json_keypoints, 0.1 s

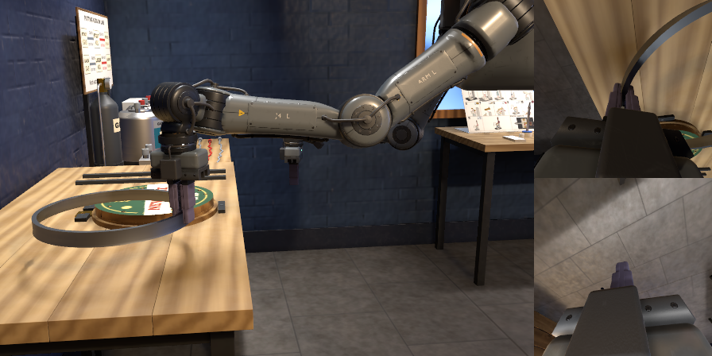R 528 -366 780, 0 0 -100, 0 -100 0, 0. L 618 463 915, -2 0 -100, 99 -11 -2, 10. Base. Camera 284 1358 1208, 19 -95 -23, -98 -19 -2
{"right": {"points": [528.4, -365.4, 899.5, 528.2, -355.6, 779.5, 528.2, -375.6, 779.5]}, "left": {"points": [619.8, 462.9, 1035.2, 632.4, 461.8, 914.9, 602.8, 465.2, 915.5]}, "base": [0.0, 0.0, 0.000]}

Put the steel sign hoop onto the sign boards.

{"right": {"points": [528.9, -364.4, 899.5, 528.9, -354.3, 779.5, 528.9, -374.4, 779.5]}, "left": {"points": [629.2, 414.9, 1034.2, 639.3, 413.3, 914.2, 619.4, 416.6, 914.2]}, "base": [0.0, -0.1, 0.000]}
